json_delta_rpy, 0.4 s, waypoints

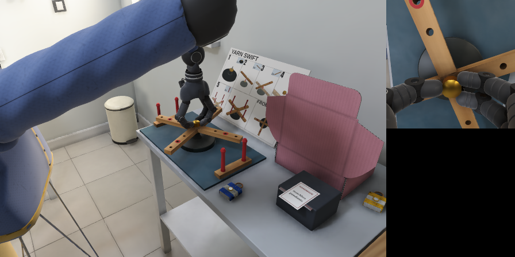R 680 134 86, 0 0 -100, 94 34 0, 18, tips 0 -22 158, 15 18 160, -15 19 160. Base. Camera 462 -778 617, 19 84 -50, 97 -25 -4

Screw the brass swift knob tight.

{"arm": {"position": {"x": -0.6, "y": 0.1, "z": -0.2}, "rotation": {"roll": 0.1, "pitch": 0.1, "yaw": 1.0}, "grip": 0.17, "thumb": {"thumb_x": 0.0, "thumb_y": -5.2, "thumb_z": 0.2}, "index": {"index_x": 0.0, "index_y": 5.0, "index_z": 0.1}, "middle": {"middle_x": 0.0, "middle_y": 5.0, "middle_z": 0.2}}}
